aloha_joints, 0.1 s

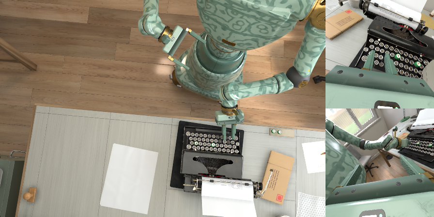R joints -14 30 3 138 -108 84 -66, 275 -112 282, 12 96 -26, 95 -19 -27, 110. L joints 27 18 -57 97 120 106 50, 501 158 104, 72 38 -58, 47 -88 1, 28. Torso joints 376. Base. Camera 709 -72 1384, -16 -7 -98, -38 92 0
[0.472, 0.311, -0.999, 1.699, 2.091, 1.858, 0.870, 0.25, -0.245, 0.529, 0.052, 2.411, -1.893, 1.468, -1.152, 1.00, 0.376, 0.000, 0.000, 0.000]

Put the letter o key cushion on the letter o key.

[0.399, 0.395, -0.968, 1.775, 2.022, 1.959, 0.890, 0.25, -0.245, 0.529, 0.052, 2.412, -1.893, 1.468, -1.151, 1.00, 0.376, 0.000, 0.000, 0.000]
